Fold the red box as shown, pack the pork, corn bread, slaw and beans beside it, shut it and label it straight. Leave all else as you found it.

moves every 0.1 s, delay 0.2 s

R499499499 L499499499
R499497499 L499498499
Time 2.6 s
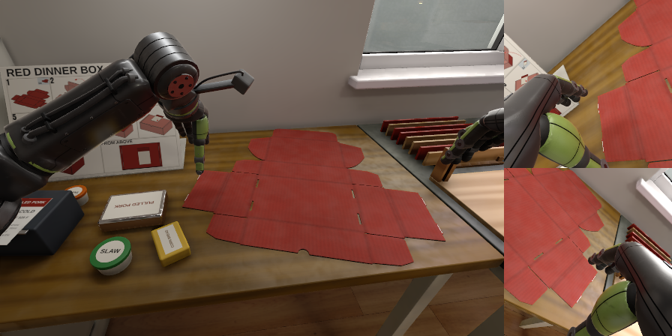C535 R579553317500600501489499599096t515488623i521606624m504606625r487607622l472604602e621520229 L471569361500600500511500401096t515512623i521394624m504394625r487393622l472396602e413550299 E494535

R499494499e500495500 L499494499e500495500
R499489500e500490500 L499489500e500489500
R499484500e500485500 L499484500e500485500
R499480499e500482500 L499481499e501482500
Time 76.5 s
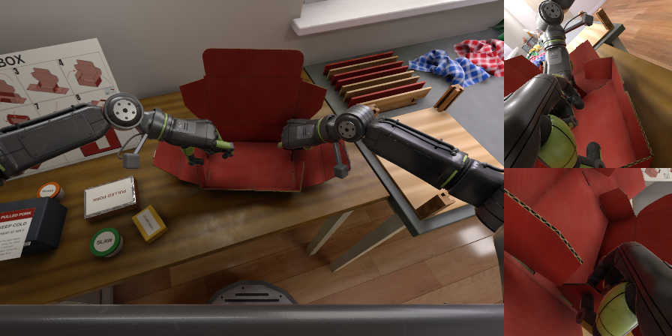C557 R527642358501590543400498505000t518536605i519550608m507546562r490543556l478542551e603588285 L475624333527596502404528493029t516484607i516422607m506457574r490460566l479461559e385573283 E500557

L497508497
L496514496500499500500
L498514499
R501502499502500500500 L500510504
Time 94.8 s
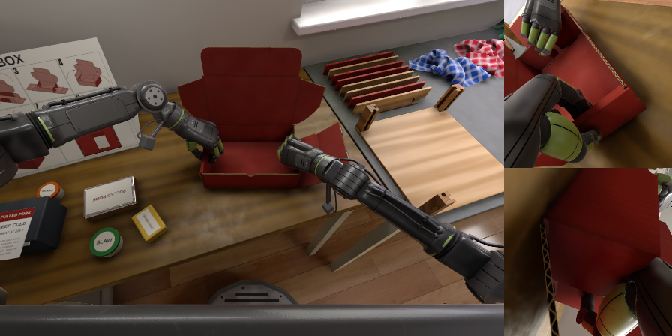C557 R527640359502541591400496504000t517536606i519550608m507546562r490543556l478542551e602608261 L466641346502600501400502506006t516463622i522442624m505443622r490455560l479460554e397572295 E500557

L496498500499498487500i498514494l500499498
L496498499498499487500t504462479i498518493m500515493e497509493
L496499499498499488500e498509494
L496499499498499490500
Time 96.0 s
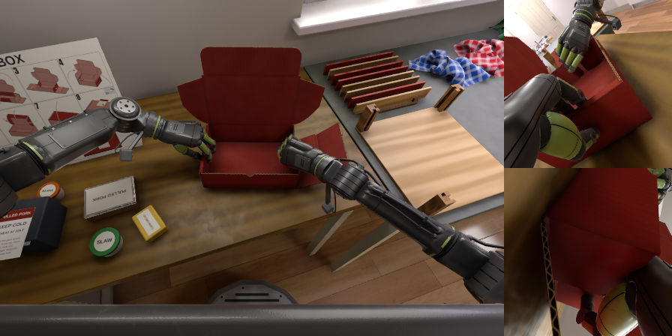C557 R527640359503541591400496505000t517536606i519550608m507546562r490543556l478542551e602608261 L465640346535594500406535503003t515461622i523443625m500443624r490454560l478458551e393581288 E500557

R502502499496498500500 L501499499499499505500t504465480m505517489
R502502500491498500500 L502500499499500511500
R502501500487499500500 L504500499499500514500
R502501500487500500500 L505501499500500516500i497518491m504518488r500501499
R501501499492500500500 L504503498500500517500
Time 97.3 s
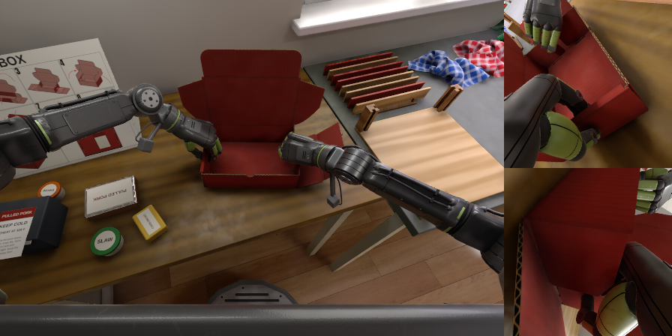C557 R527641359501558581400497503000t517536606i519550608m507545563r490543556l478542551e606598272 L466641348502600502400502503003t516462623i520444624m507444622r490456556l478458551e397572296 E500557

L499519497t500501500i500499500m501499500
L498520497t500503500i499497500m501497500
Lt500503500i499495501m501495501r500500501
Li499497500m501497500r500500501
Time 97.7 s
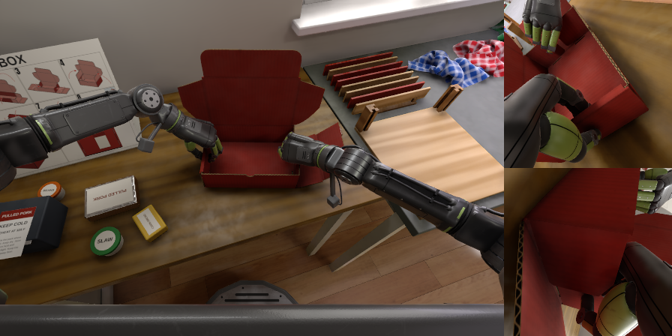C557 R527641359501558581400497503000t517536606i519550608m507545563r490543556l478542551e606598272 L466642348502600502400502503007t516466623i521444623m507444622r490456554l478458551e397572296 E500557

L496517496i500499500
Li500501500
Lt499498499r500499503
hold
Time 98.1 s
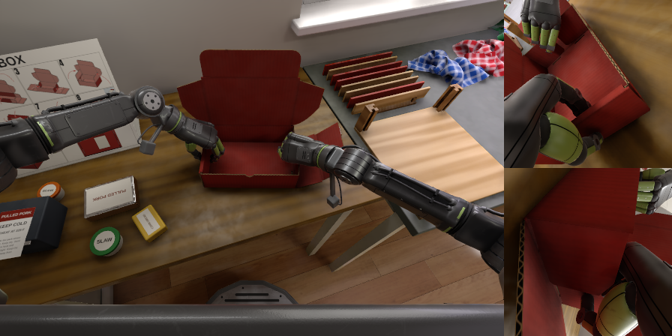C557 R527641359501558581400497503000t517536606i519550608m507545563r490543556l478542551e606598272 L466643348502600504400502503013t516469623i521441624m508441622r490457552l478458551e396573296 E500557

Lr499499504
Lt499497499
Lr499498505
L495519496
L495521496t499496499r500498506
Lt499495499
L494521495t499494498
Lt499494498r499498506
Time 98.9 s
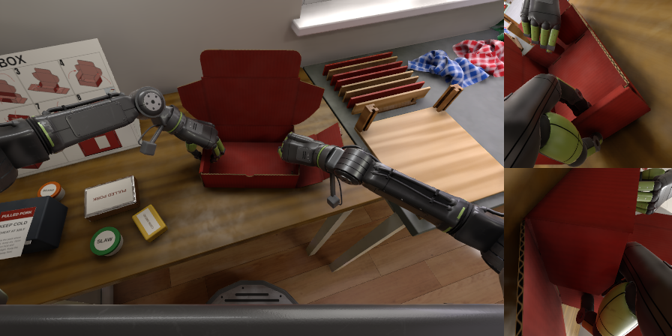C557 R527641359501558581400497503000t517536606i519550608m507545563r490543556l478542551e606598272 L467643349502600505400502503013t516469623i521441624m508441622r490457553l478458551e396573296 E500557

Lt499493498r499498507
Lt499493498
L495522496t500492497r499497507
Lt500492497r499497507
Lt500491497r499497508
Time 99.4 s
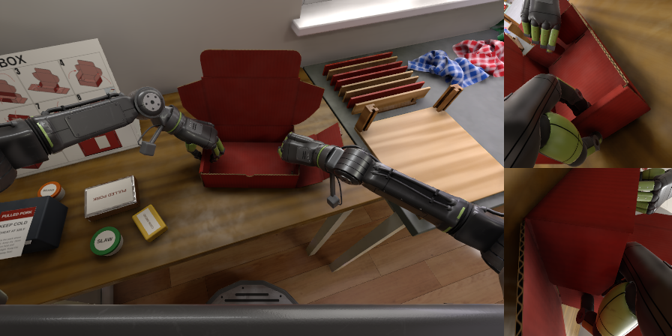C557 R527641359501558581400497503000t517536606i519550608m507545563r490543556l478542551e606598272 L466643349502600505400502503012t516468622i521441624m508441622r490456554l478458551e396573296 E500557

R499500501499500500500t502509495i502492495 L495520496r499497508
R499500501496500500500t501503498i501497498 L496512496494498502500
R499500501492500500500t500499500i500501500 L496502496494497503500
R500500501490500500500t499497500i499503501 L497495495495501502500t500493497r500497506
R501500501491500500500t499494501i499505501 L498491495496505500500r500499503
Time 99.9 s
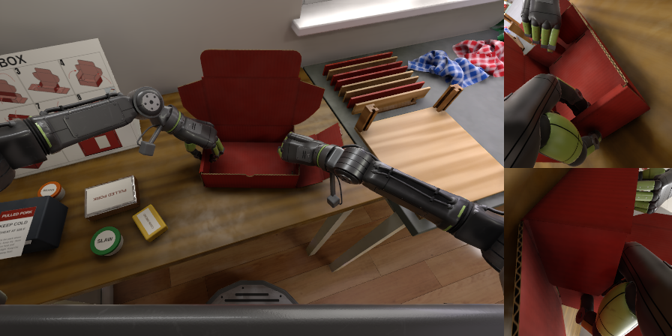C557 R527641359500563578400497503000t518536606i520550608m507545563r490543556l478542551e607596274 L466642348500600504400500500008t516464621i521441624m508441622r489454559l478458551e396571295 E500557

R501499499491501500500t498483500i497521499m500498504r500498503l500499504 L499491496m500501500
R500498498491501500500t499487501m500499505r500497504l500499503 L500494497499502500500t500498499i499502499r500501499
Rt500493501i498514499m499499510r500499505l501498506 Lr500501498
R500499499t501500500r500499503l500499503 L500499499t501499500i499503499r501502498
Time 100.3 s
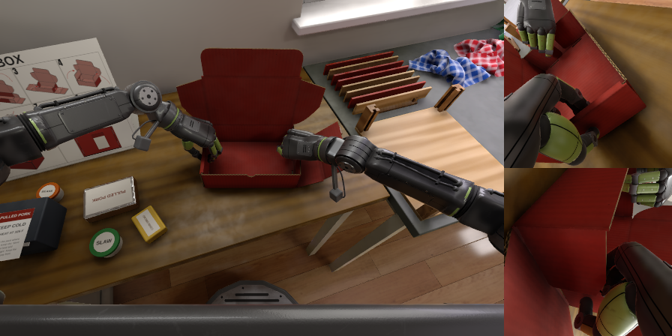C557 R527642358501572569400498504014t516525607i518563608m507544564r490542558l478541553e607590278 L465639345500600501400500505007t516462620i521440625m508439622r489453562l478458551e395570294 E500557

Rm499500507l500500503 Lr501502498
Rt500501499m500501508r500500502l500500502 Lt501499500i500503499r501502497
Rm500501509r500500502 Lt500501501i500501499m500500501r500502500l500501502
R500500500496500500500m500501508r500500502 Lt499507503i503496501m498500503r500505507l501503509
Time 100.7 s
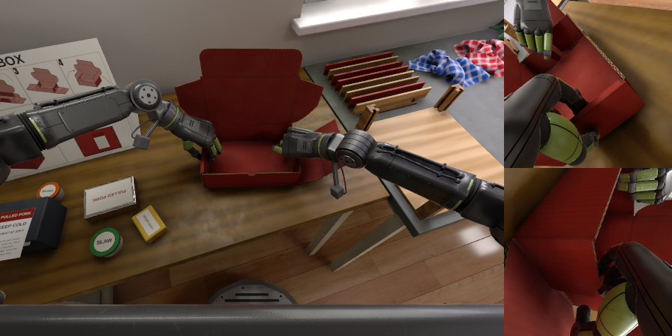C557 R527641358501574567400497504021t517522607i517572608m506543572r490540562l478540557e607590278 L465639346500600500400500505008t516463621i520440624m508440622r490455559l478458551e396570295 E500557

R500498500490500500500r500500502l501500501 Lt499507503
R500492501487500500500m500501504r500500502l501500501 Lm499502502
R500485500485500500500m500501503r500500502 L500499499t499503501i501498500m500504500r500500502
R500478500484500500500m500499498 Li501499500m500505500
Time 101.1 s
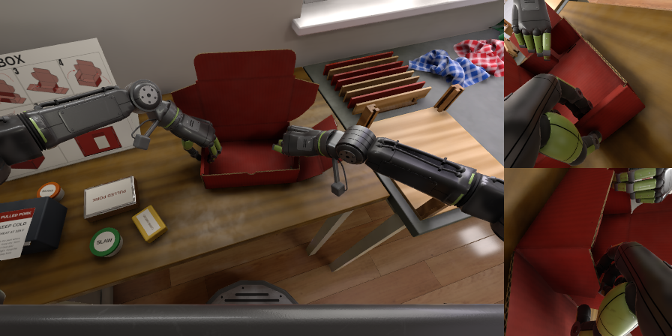C557 R527641358501580560400498504021t517523606i517572608m506544580r490540564l478539559e607586282 L465639346500600500400500506015t515469623i523437625m506440625r490460565l479461559e396571295 E500557

R500474499484500501500m500498496 Lm500505500
R505471496483500501500 Li500499500m500505500
R514470492482500500500m500499498 Lm500505500
R515477492487500500500m500501496 Lt501493499i499503500m500502499r500500499l500500499
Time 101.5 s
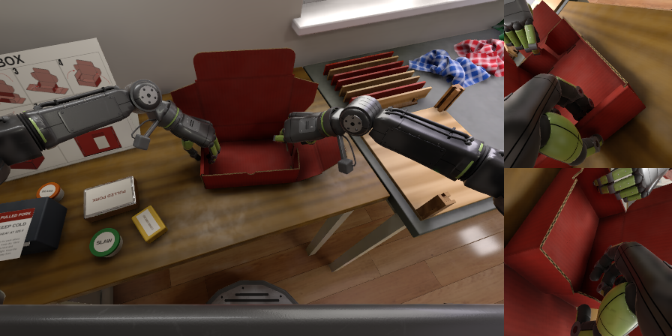C557 R527632357500592539400499505020t517523606i517572608m506543579r490540566l479539559e606578288 L465639345500600500400500506015t515471624i524436625m506445626r490460566l479461560e396570294 E500557

R508489495494500501500 Lt501487497i499506499m499504497r500500497l500500498
Lt502482495i499508498m499506496l501500497
Lt501486496m499508496r500500497
Li500505498m499510495r500500497l501499497
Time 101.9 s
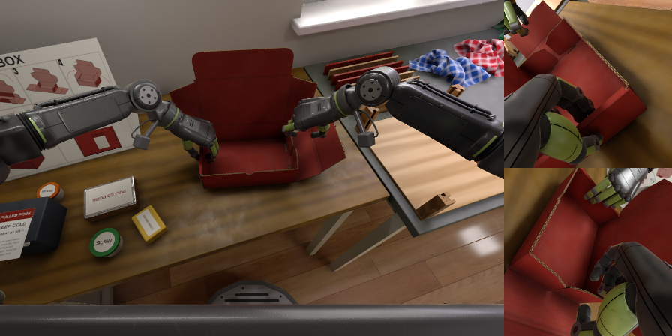C557 R532625354500597524400499505020t517523606i517572608m506544575r490540566l479539559e607575289 L465639345500600500400500506008t515467624i523440625m506447625r490460564l479461558e395570294 E500557

Lt501488496i500504499m499511494r500500497
Lr500500497l500500498
R499499498 Lt501487496m500511495r500500497l500500498
hold
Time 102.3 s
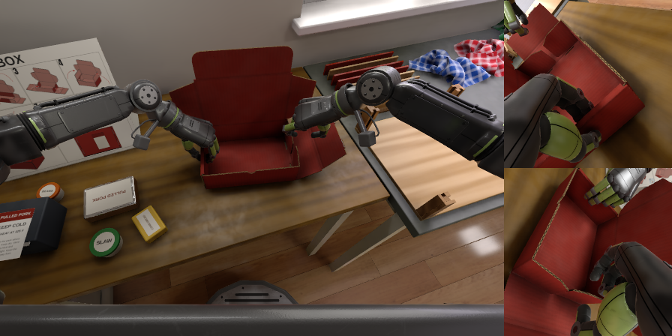C557 R532625354500597524400499505020t517523606i517572608m506544574r490540566l479539559e607575289 L465639345500600500400500506005t515465623i523443624m506447625r490460561l479460555e396570294 E500557

Lt500487496r500499497l500499498
hold
hold
Lr499499499l500499499
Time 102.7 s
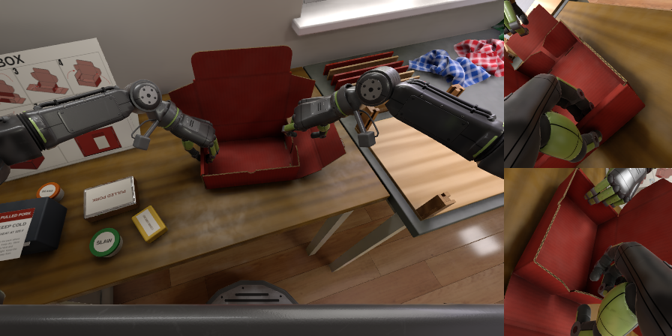C557 R532625354500597524400499505020t517523606i517572608m506544574r490540566l479539559e607575289 L465639345500600500400500506005t516466624i523443624m507447625r490459557l479460552e396570294 E500557

Rt501498505i500504507m500500505
Rt501488514i501515515m499506524
Rt502476517i504527516m499530544 Lr500499499l500499499
Rt501470512i504525510m500553544
Rt498477504i506517502m501551526
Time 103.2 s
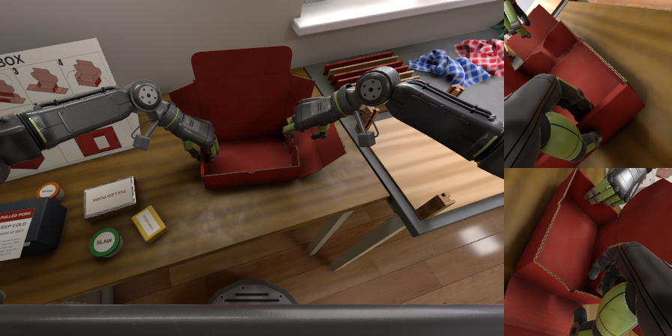C557 R532625354500597524400499505042t518511619i517587622m505549599r490540566l479539559e607575289 L465639345500600500400500506005t516466624i523443624m507447625r490458557l478459551e396570294 E500557

Rt497489499i504507499m502537507
Rt497496499i503503499m501517500
hold
Rt499502501i501500500m500497500
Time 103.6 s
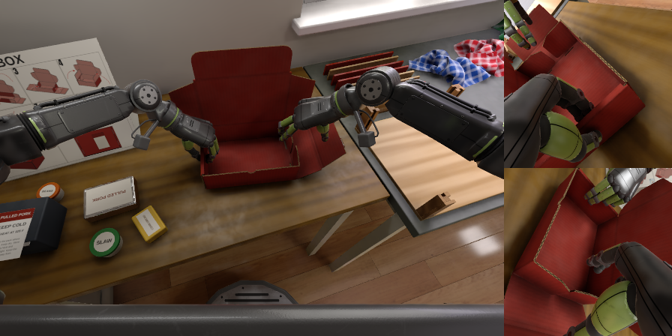C557 R532625354500597524400499505096t516489623i523602626m506604625r490540566l479539559e607575289 L465639345500600500400500506005t516466624i523443624m507447625r490458556l478458551e396570294 E500557

R512498500498500502500t500516501i500489500m500488500
R529496500496500506500t500511501m500488500
R539494500494501509500t500511500i500492499m500488500
R541494500494501510500t500505500i501492499m500488500
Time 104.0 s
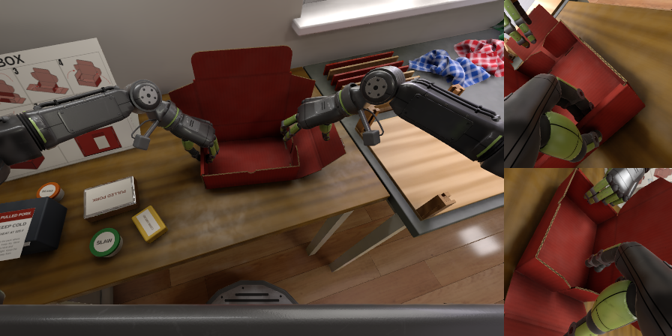C557 R538624354496598522400495505081t515498624i523593626m506596625r490540566l479539559e610575286 L465639345500600500400500506005t516466624i523443624m507447625r490458556l478458551e396570294 E500557

R541495501494501510500i500496500m500494500
R540495501494501509500t500502498i500495500m500495500
R540494501494500509500t500498500
R540495501494500509500t501512500i500491500m500491499r500500499l500500499e501497500
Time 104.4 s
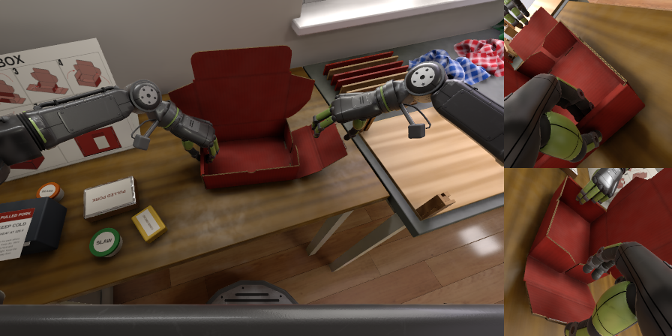C557 R555622355482597513402481508068t515504625i524587625m506586625r490540566l479539559e614576280 L465639345500600500400500506005t516466624i523443624m507447625r490458556l478458551e395570294 E500557

R536503501494501508500t500504500i500497500m500498500r500500501l500500501
R531513501495501506500t500503499
R521525500497500503500t499500500r500500501
R511532500t500501500
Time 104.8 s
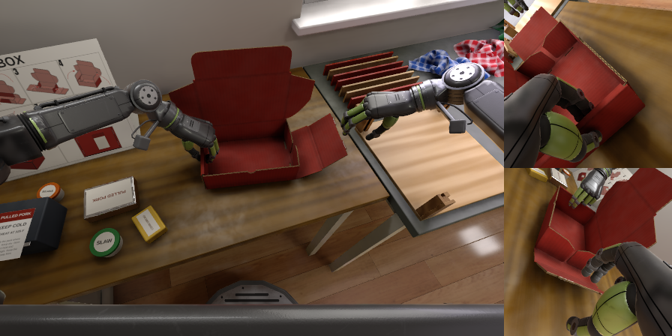C557 R570624355470595505405469510057t515510625i524582625m506582625r490540566l479539560e613576280 L465639345500600500400500506005t516466624i523443624m507447625r490458556l478458551e395571295 E500557

R495525498
R479509496
R473491496500498501500
R474478497501495503500
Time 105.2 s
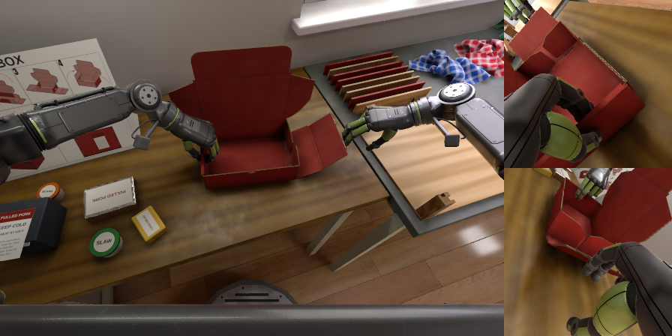C557 R569634355469595504406469510058t515510625i524583625m506583625r490540566l478539560e610581281 L465639345500600500400500506005t516466624i523443624m507447625r490458556l478458551e395571294 E500557

R472474498501494506500e496496508
R467477498500493508500e493497509
R462483497500493509500 Lt498486495r500499500
R457489496500493509500
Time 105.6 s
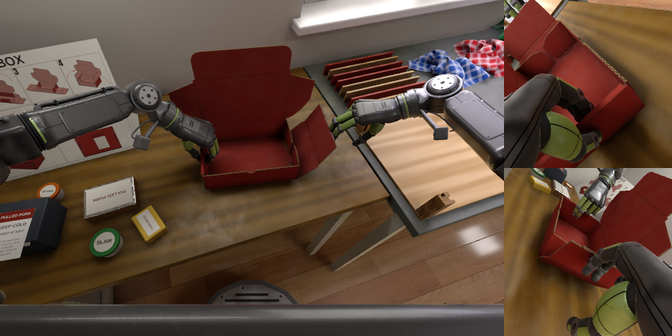C557 R557625354461592501408461502058t515510625i524583625m506583625r490540566l479539560e609580284 L465639345500600500400500506005t516466624i523443624m507448625r490458556l478458551e395571295 E500557

R457497496500493510500
R460505497500493511500
R466511497499496509500
R470513496499498506500
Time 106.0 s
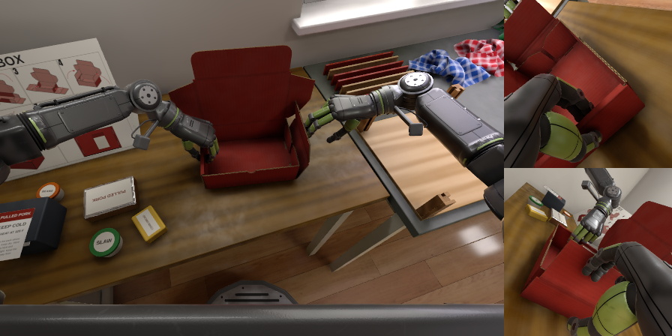C557 R538623353448585496415448493057t515510625i524583625m506583625r490540566l479539560e601585288 L465639345500600500400500506005t515466624i523443624m507447625r490457556l478458551e396570294 E500557

R473512495500500500500
R474509495502500492500e496498504
R475507495502500485500
R479508496502500482500
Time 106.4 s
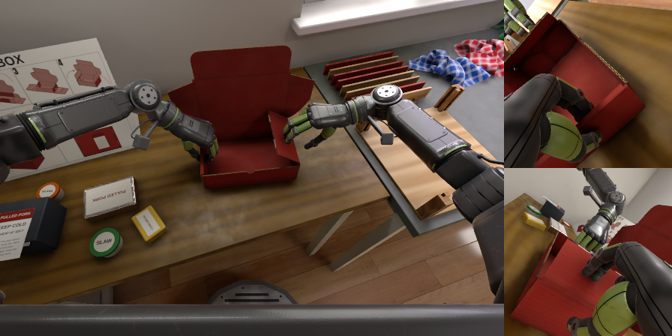C557 R526629351448585495415448492057t515510625i523582625m506582625r490540566l479539560e596589290 L465639345500600500400500506005t515466624i523444624m507448625r490457556l478458551e395570294 E500557

R486507498501500487500
Rm500502501
hold
hold
